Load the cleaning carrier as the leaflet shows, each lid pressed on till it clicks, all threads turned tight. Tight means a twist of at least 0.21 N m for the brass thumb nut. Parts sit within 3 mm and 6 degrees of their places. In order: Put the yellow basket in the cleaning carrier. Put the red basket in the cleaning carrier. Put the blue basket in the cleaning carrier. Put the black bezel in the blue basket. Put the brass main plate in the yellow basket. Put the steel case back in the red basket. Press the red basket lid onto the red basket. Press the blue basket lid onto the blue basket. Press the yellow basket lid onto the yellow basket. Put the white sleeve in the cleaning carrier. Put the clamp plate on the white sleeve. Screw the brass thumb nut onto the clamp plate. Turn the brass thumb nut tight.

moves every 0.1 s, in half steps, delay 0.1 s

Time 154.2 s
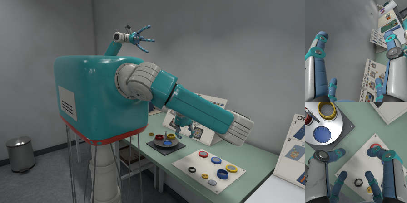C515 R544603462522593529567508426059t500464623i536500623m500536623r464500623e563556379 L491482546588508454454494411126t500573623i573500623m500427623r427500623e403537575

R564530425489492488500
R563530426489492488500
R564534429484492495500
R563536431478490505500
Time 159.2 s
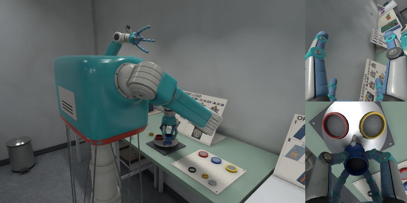C515 R521616487500600500579500439042t500473623i528500623m500529623r472500623e552566421 L491482546589508454454494411126t500573623i573500623m500427623r427500623e403537575

hold
hold
hold
hold
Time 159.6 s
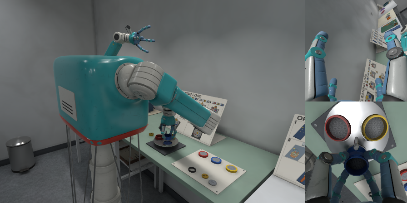C515 R521616487500600500579500439042t500473623i528500623m500529623r472500623e551567422 L491482546588508454454494411126t500573623i573500623m500427623r427500623e403537575

R501512498
R501528498
R498528499
R498520499
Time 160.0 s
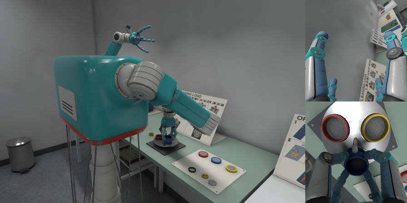C515 R521620487500600500579500439042t500473623i528500623m500529623r472500623e551568421 L491482546588508454454494411126t500573623i573500623m500427623r427500623e403537575

R498514499
R498510499t500508497i489500496m499488496r511500496
R498506499t500503499i496500499m500496499r504500499
Rt500499500i501500500m500501500r499500500
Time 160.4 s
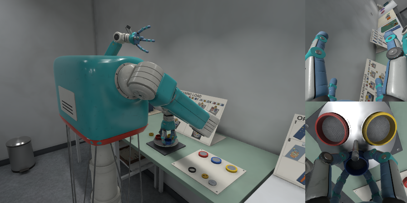C515 R521624487500600500579500439042t500473623i528500623m500529623r472500623e550569421 L491482546588508454454494411126t500573623i573500623m500427623r427500623e403537575

Rt500498500i502500500m500502500r498500500
Rt500497500i503500500m500503500r497500500
Rt500496500i504500500m500505500r496500500
Rt500494500i506500500m500506500r494500500
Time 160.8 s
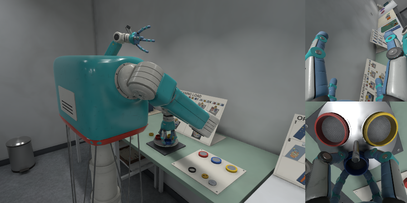C515 R521624487500600500579500439047t500470623i530500623m500531623r470500623e550569421 L491482546588508454454494411126t500573623i573500623m500427623r427500623e403537575

Ri504500500m500504500r496500500
hold
R500488500r499500500
R500474500e502498501
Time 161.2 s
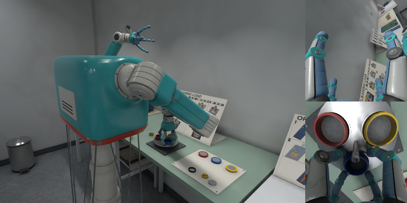C515 R521624487500600500579500439057t500465623i535500623m500535623r465500623e550569421 L491482546588508454454494411126t500573623i573500623m500427623r427500623e403537575

R498462499
R497458498
R501466498
hold
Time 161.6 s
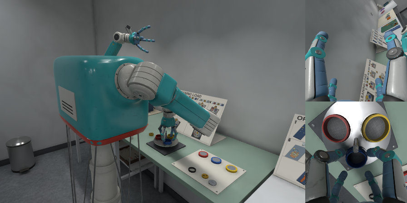C515 R521616488500600500579500439058t500464623i535500623m500536623r465500623e551567422 L491482546588508454454494411126t500573623i573500623m500427623r427500623e403537575

hold
R498498499
hold
Rt500498501i504500501m500502501r496500501
Rt500489503i514500502m500511503r486500502
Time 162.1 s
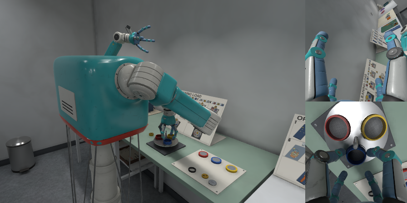C515 R521616487500600500579500439058t500464624i536500623m500536623r464500623e551567422 L491482546588508454454494411126t500573623i573500623m500427623r427500623e403537575

Rt500476503i538500499m500524503r462500499
Rt500471500i550500490m500532500r450500490
Rt500476497i546500484m500527497r455500484
Rt500484496r472500485
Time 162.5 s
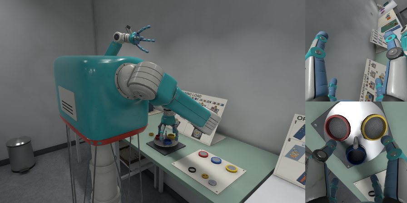C515 R521616487500600500579500439116t500435625i582500618m500565625r418500619e551567422 L491482546588508454454494411126t500573623i573500623m500427623r427500623e403537575

Rt500492498
Ri505500495m500503499
Rr497500498
Ri502500498
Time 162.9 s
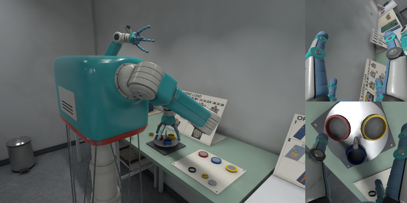C515 R521616487500600500579500439126t500427623i594500610m500572623r405500610e551567422 L491482546588508454454494411126t500573623i573500623m500427623r427500623e403537575

R503498488
R512502470503500499500
R521506456512504496500t500509500m500491500
R523508448521510492500t500512500m500488500
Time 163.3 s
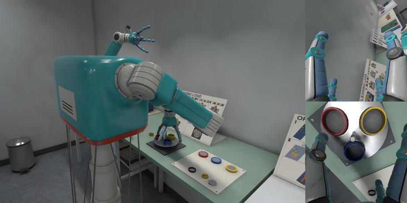C515 R524617482501600504579501438126t500429624i597500608m500571623r404500609e554568415 L491482546588508454454494411126t500573623i573500623m500427623r427500623e403537575

R525508442528514489500t500511500m500489500
R525508438529514488500t500509499m500489499
R529512428525516487500t500507500m500489500
R536516416519520488500t500505500m500489500
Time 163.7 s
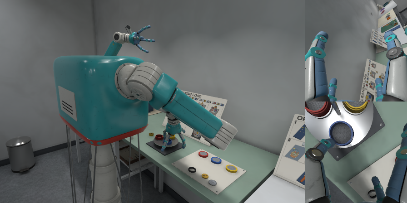C515 R530619469512596524572508431099t500443623i596500608m500556623r404500609e556569391 L491482546588508454454494411126t500573623i573500623m500427623r427500623e403537575

R540516411509522494500t500505500m500488500
R541516412494522501500t500506500m500488498
R539518420483520508500t500507500m500488495
R534518432476518516500t500508500m500488491
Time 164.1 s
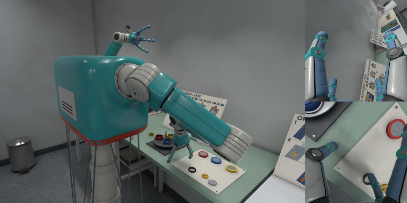C515 R538623451516596522561508421081t500449623i596500608m500544622r404500609e556567375 L491482546588508454454494411126t500573623i573500623m500427623r427500623e403537575

R529516443474514519500t500508499m500488490
R524514451476512520500t500508497m500496495
R520514461482508517500t500509494m500496496
R515516469491504511500t500510491m500498498
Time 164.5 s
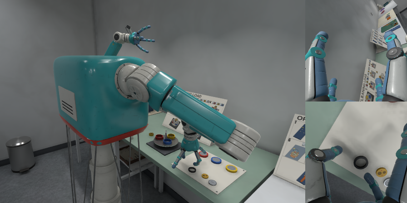C515 R544627438502600502551500414058t500460621i596500608m500532613r404500609e558560367 L491482546588508454454494411126t500573623i573500623m500427623r427500623e403537575

R508512479497502505500t500511492m500499499
R503504492499502502500t500506499i498500502m500495498r501500501
Rt500497503i500500501m500499500r500500499
Rt500499500
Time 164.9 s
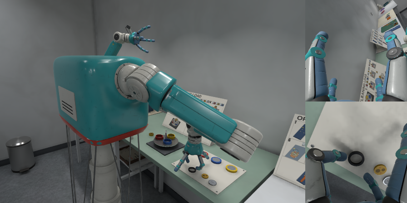C515 R545629435500600500550500413046t500469615i596500609m500529611r404500609e557560366 L491482546588508454454494411126t500573623i573500623m500427623r427500623e403537575

Rt500502495m500501500
R499504497t500504496m500499500
R501512498i500500499m500495498r498500499
R501520498t500499500i501500499m500501500r497500497
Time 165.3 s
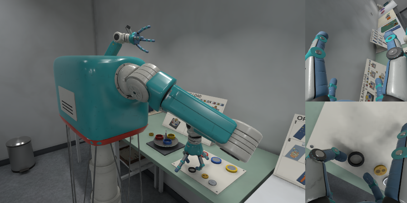C515 R546631435500600500550500413044t500470612i594500610m500528611r407500611e557560366 L491482546588508454454494411126t500573623i573500623m500427623r427500623e403537575

R500524500t500500499m500499499
R497522501t500501499i503500497m500503501
R498516499
R498510499
